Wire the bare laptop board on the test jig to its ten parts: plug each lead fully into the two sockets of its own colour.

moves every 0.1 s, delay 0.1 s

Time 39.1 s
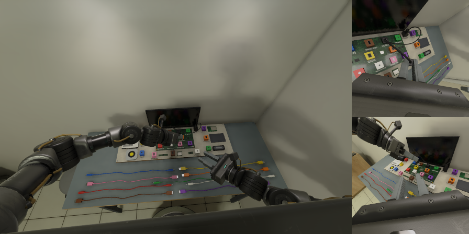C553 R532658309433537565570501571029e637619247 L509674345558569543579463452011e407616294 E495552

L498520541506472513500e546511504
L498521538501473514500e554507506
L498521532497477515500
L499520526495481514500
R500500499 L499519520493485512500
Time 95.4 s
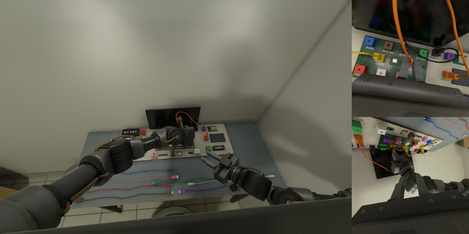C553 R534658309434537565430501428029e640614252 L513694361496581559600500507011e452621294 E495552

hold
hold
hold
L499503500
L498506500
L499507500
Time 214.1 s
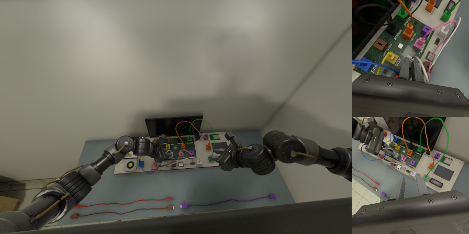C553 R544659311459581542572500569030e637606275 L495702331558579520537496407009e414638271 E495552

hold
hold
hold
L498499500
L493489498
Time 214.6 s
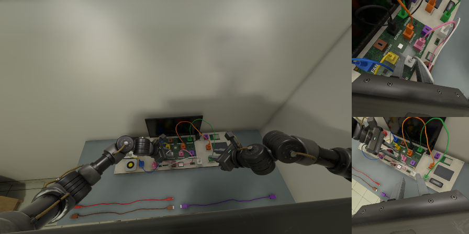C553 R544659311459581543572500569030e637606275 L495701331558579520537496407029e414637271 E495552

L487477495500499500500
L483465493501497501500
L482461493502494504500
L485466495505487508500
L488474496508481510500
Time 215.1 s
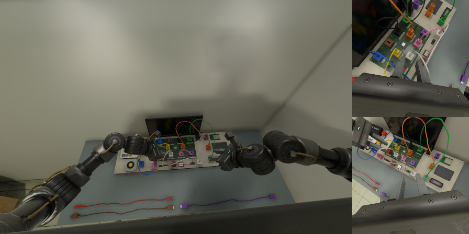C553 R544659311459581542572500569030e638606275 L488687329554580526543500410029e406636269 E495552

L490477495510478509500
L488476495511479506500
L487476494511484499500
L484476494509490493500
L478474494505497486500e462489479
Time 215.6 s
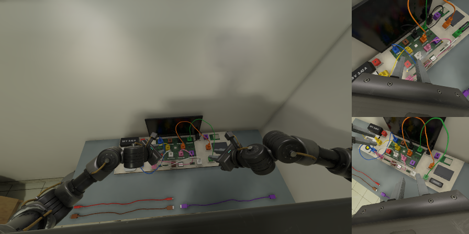C553 R544659311459581542572500569030e637606275 L481675326534577553569517430029e402640257 E495552

L474471493500500482500e455480489
L474475491494498487500
L477482491490495496500
L482488493489493503500
L485492495490493505500
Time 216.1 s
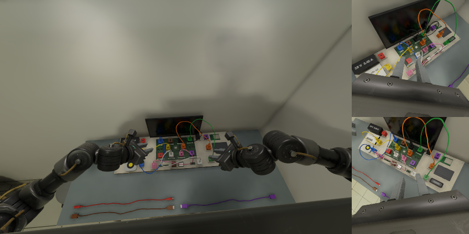C553 R544659311459581543572500569030e638606275 L470663322544573552576501435029e385631255 E495552

L487495497493494505500
L488498497495496504500e497480526
L492499498497498503500
hold
hold
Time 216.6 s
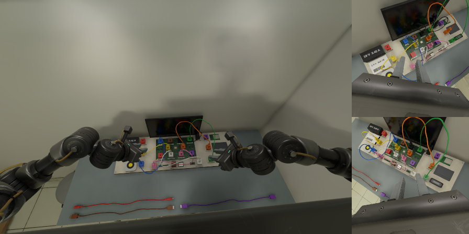C553 R544659311459581543572500569030e637606275 L464661321535581548581500441029e382622269 E495552

hold
hold
hold
B499500500
B490500500
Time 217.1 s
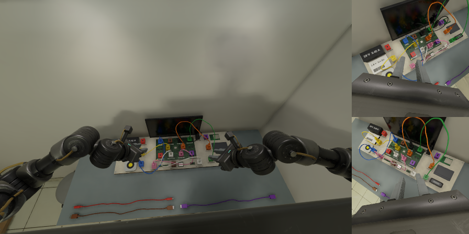C553 R544659311459581542572500569030e637606275 L464661321535581548581500441029e382621270 E495552

B476500500
L500499497 B463500499
B459500499
B466500499
B482500499
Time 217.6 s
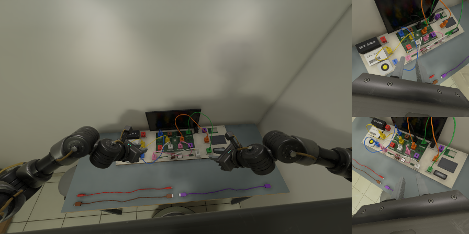C553 R544659311459581542572500569030e637606275 L464661321535581547580500441029e382621270 E495552

hold
hold
hold
hold
hold
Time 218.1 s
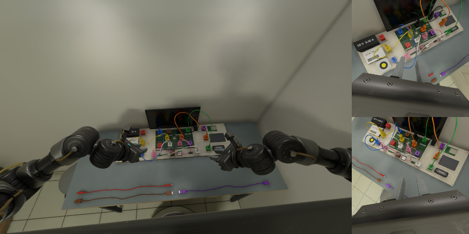C553 R544659310459581542572500569030e637606273 L464661320535581547581500441029e382621267 E495552

hold
hold
hold
hold
hold
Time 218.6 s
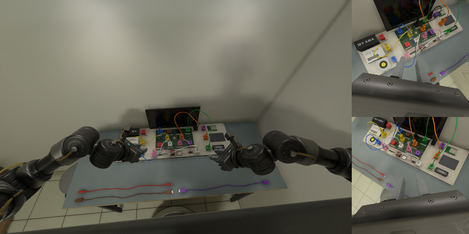C553 R544659311459581542572500569030e637606274 L464661320535581547581500441029e382621269 E495552

L506502492498493495500
L513506487494484489500
L519511483490477483500
L521512482488472480500
L523513479486469478500
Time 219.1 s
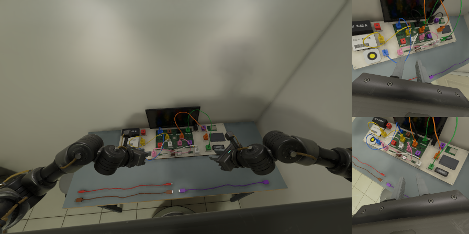C553 R544659311459581542572500569030e637606275 L470664316537579548590480462029e385626265 E495552

L525513477485468477500
L527515474484467478500
L529518473483468480500
L530519473483469484500
L530520474483471490500e540524456
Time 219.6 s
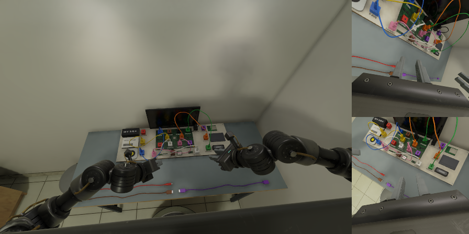C553 R544659311459581542572500569030e637606275 L483672303539579547580445525029e396640246 E495552

L527519475482471495500e549521464
L525519476479469497500e555518473
L523517480477468498500e558513480
L521517483476468499500
L518518484476469499500
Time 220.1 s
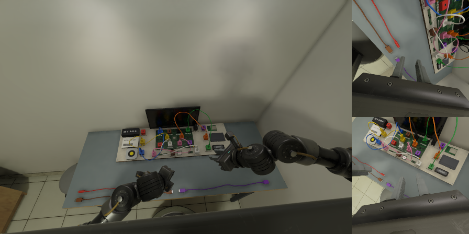C553 R544659311459581543572500569030e637606275 L496682291523591533547460579029e422651228 E495552

L516519486477469499500
L514520487479470499500
L513520489481473499500
L510521492486480500500
L507520494491487500500
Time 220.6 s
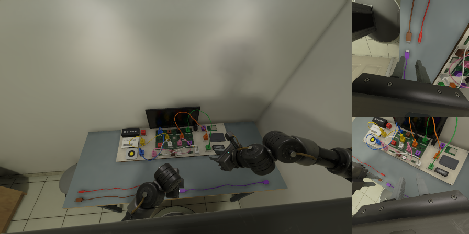C553 R544659311459581543572500569030e637606275 L504692284515599505499495600029e444651223 E495552

L503514498497494500500
L501506499499498500500
hold
L500500500500500500500
L500500500
hold
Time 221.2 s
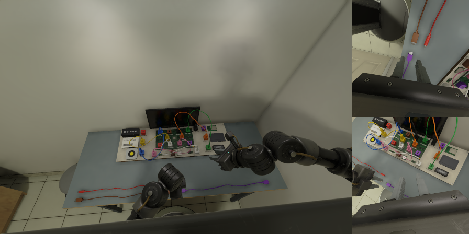C553 R544659311459581543572500569030e637606275 L505697283514599501491500600029e448651224 E495552

hold
L501510500500501500497
L502520501
L503526501500502500500
L503525501
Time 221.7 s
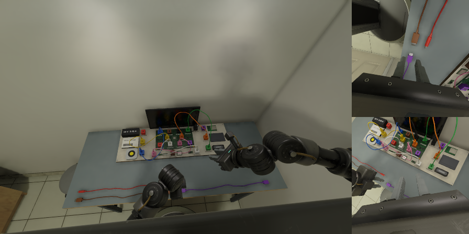C553 R544659311459581543572500569030e637606275 L506701284514599501491500600026e448651224 E495552

L503522501
L502517501
L501511500
L501507500
L500503500
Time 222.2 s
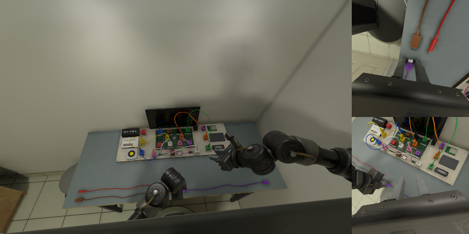C553 R544659311459581543572500569030e637606275 L507711284514599501493500600026e447651226 E495552

hold
hold
hold
L500500500500500500474
hold
hold
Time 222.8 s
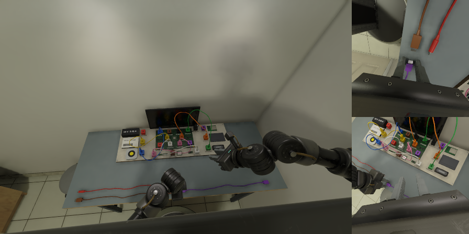C553 R544659311459581543572500569030e637606275 L507712284514599501493500600020e447651226 E495552

hold
L500499500
L500494500
L500488500
L500480499
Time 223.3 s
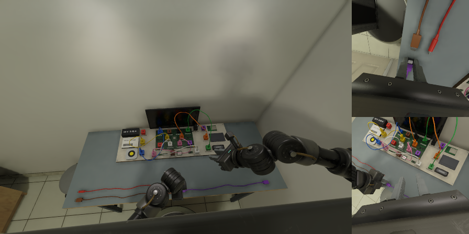C553 R544659311459581542572500569030e637606275 L507711284514599501493500600016e447651226 E495552

L500476500
L500483500
hold
hold
L500500500
hold
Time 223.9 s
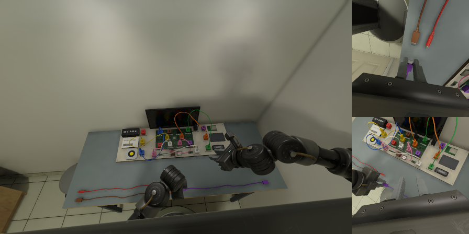C553 R544659311459581542572500569030e637606275 L507703284514599501493500600016e448651225 E495552

R500500500500500500504 L497493501
L492481504
L482473509
L468470516e508499493
L456473523
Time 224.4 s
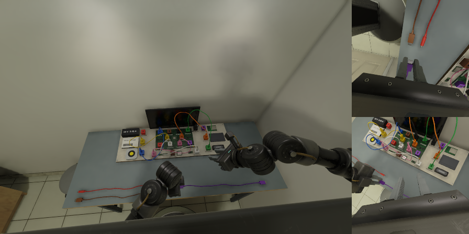C553 R544659311459581542572500569034e637606275 L502695287514599501493500600016e448651224 E495552

L449479527
L445484530
L444487531
L451485531503499500500e494501517
L464479530509497499500
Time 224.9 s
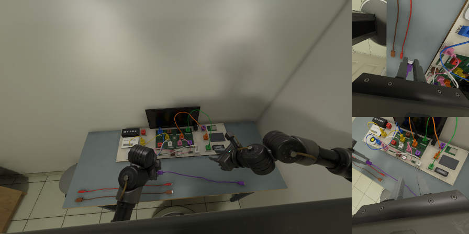C553 R544659311459581542572500569034e637606275 L476686301515599501493500600016e453650225 E495552

L484479523517495498500
L504483512524492496500
L517487502527491493500
L520489498525492491500
L519492498521493489500
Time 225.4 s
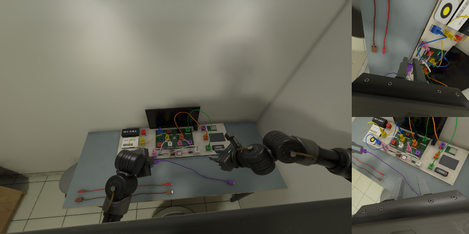C553 R544659311459581542572500569034e637606275 L474677308519591536480468593016e445651220 E495552

L518494499517494487500e430496497
R496499500498499502500 L518495498515493483500e451494493
R492497497495497506500 L521494496514491479500e478494478
R488495493492495510500 L524493494512489474500e491493470
R484493490489493513500 L525492494510489470500e495493472
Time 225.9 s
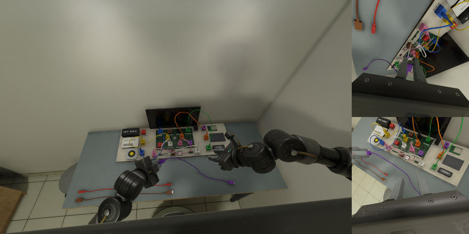C553 R542658310454580538570507571034e638605275 L484673307535570562456453577016e420649212 E495552

R475492488491489514500 L525492495508489467500
R464489485495485513500 L527492496507490467500
R454490483499487513500 L530490495508492470500
R448493483501497513500 L532489494510496476500
R454501488500504510500 L531490494510499482500
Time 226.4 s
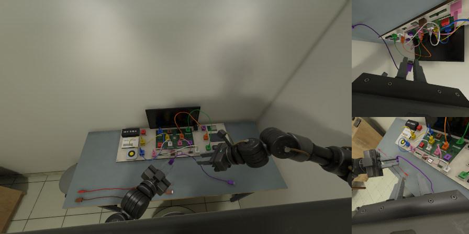C553 R525654303431570519551528581034e636607276 L497669304552536577425477561016e422647200 E495552

R467508496 L528491495509501488500
R478513503 L520493497507501493500
R484515505 L510497499
R488512504
R490509503
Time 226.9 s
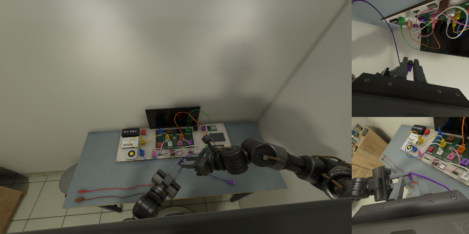C553 R511659303428565522553532579034e624621275 L507666303557519580422482559016e428647197 E495552

R493506501
hold
hold
hold
hold
hold
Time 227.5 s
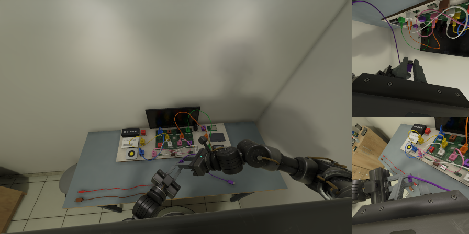C553 R508661303428566522553532579034e621624275 L507666303557519580422482559016e428647198 E495552

R500499500501500500466
hold
hold
hold
hold
hold
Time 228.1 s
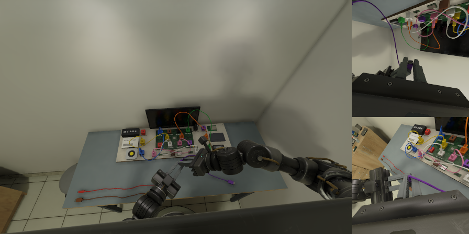C553 R508661303428565523553531579008e621624275 L507666303557519580422482560016e428647198 E495552

hold
hold
L500499500501500500513
hold
hold
R500501500499500500500 L500500499
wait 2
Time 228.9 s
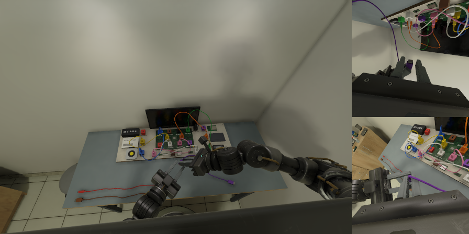C553 R508661303428565522553531579008e621624275 L507666303557518580422481559029e428647198 E495552

L496498495
L490496486
L482494476
L476491468
R503499506500501499500 L472488465
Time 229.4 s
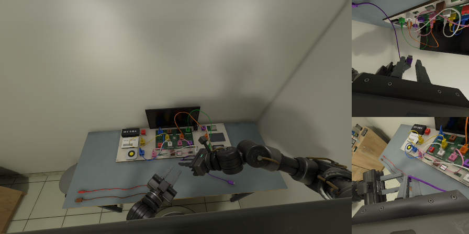C553 R508661303428565522553532579008e621624275 L502664296557518580422481559029e424645193 E495552

R510500518500504498500 L471485468e467480473
R518501532500507497500 L474485475e469481479
R525503543500510496500 L478486483
R529504550500513494500 L486490491
R531505553501516493500 L493495496
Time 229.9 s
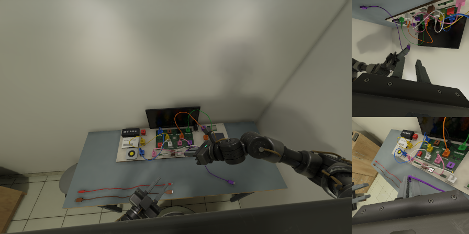C553 R515661315432568528560530574008e623620278 L490658284557518580422481559029e410636181 E495552

R531506555501518492500
R531508554500519492500
R530511554500520491500e492494517
R531514555501521491500e489496517
R529517554501520491500
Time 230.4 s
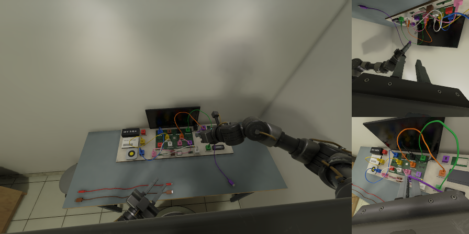C553 R532666345457576548586518548008e622616285 L488656283557518580422481559029e408634180 E495552

R528521551500519491500
R527527550500519492500
R524533546500517492500
R519537540501515493500
R514540531501513494500
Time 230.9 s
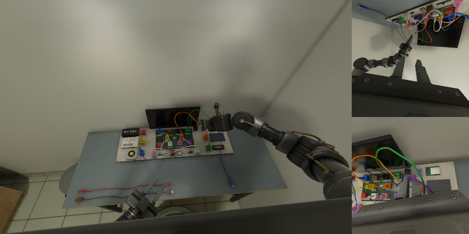C553 R546679370485580557598505519008e613618292 L488656282557518580422481559029e408634179 E495552

R509538521501509496500e477508507
R504531512500505498500e482505506
R501522506500502499500
R499512501
hold
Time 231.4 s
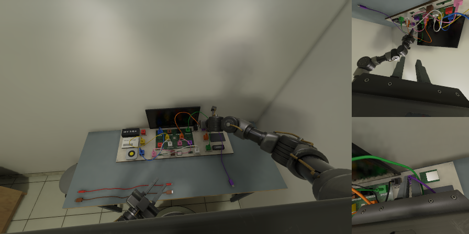C553 R550695379496581559600500507008e602621295 L488656282557518580422481559029e408634179 E495552

R500500500
hold
hold
R500504500
R500507499500500499500
R500508499
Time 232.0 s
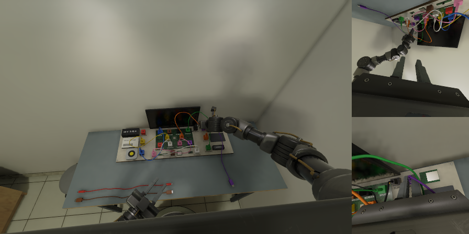C553 R550695379496581559600500507008e602622295 L488656283557518580422481559029e408634180 E495552

R500506499
R500506500
R500506500499500500500
hold
hold
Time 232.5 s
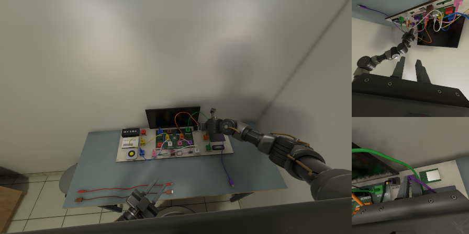C553 R550698379496581559600500507008e600623296 L488656283557518580422481559029e408634180 E495552

hold
R500505499
R500507499
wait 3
R500506500
R500508500498499500500
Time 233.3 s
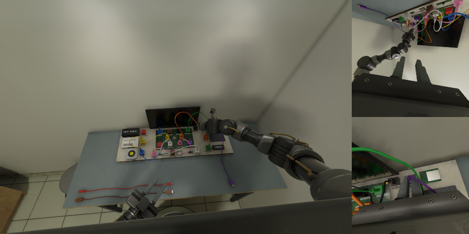C553 R550699379496581559600499507008e600623296 L488656283557518580422481559029e408634180 E495552

R500510500
R500513499497500500500
R500513499
R500513499498500500500
hold
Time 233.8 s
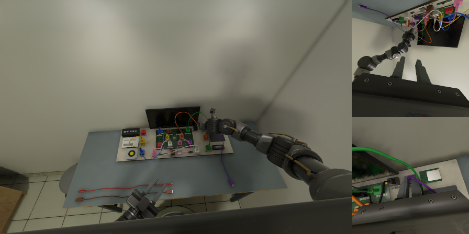C553 R550700380496581558600500507008e599623297 L488656283557518580422481559029e408634180 E495552

hold
hold
hold
R500504499499499500500
R500500499500499500500
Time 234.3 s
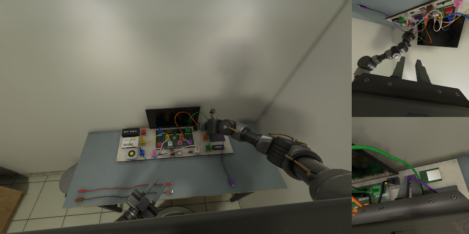C553 R550700379496581558600500506008e599623296 L488656283557518580422481559029e408634180 E495552

R500499499
R500498500
hold
hold
L500500500
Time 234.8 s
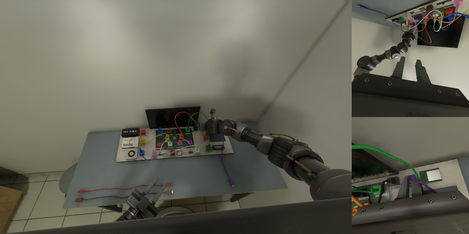C553 R550700379496581558600500507008e599623295 L488656283557518580422481559029e408634180 E495552

hold
hold
hold
hold
R500496499
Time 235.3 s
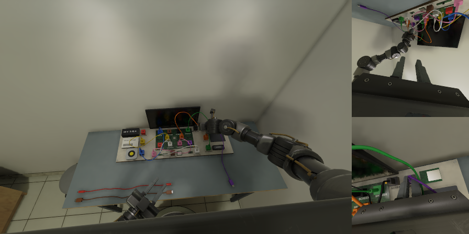C553 R550700379496581558600500507008e599623295 L488656282557518580422481559029e408634179 E495552

hold
hold
hold
R500496499501500500521
hold
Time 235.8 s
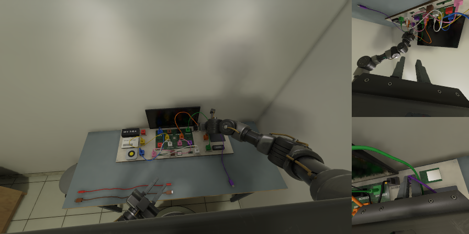C553 R550700378496581558600500507008e599623295 L488656282557518580422481559029e408634179 E495552

hold
hold
hold
hold
R500500499 L500500502500501501500
